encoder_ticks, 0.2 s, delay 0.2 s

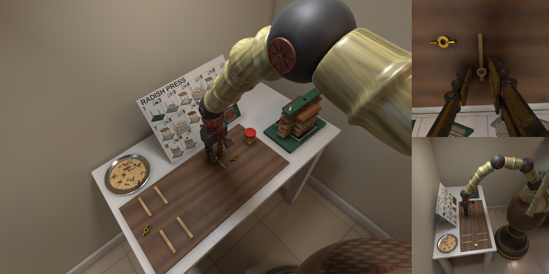R joints -34 38 34 74 0 33 -6, 561 355 33, 0 1 -100, -63 78 0, 29. Torso joints 255. Camera 47 335 801, 62 6 -78, -1 -100 -8
1666,2482,2430,2891,2053,2429,1985,29,255

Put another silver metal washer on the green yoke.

1666,2483,2429,2890,2053,2430,1985,11,255
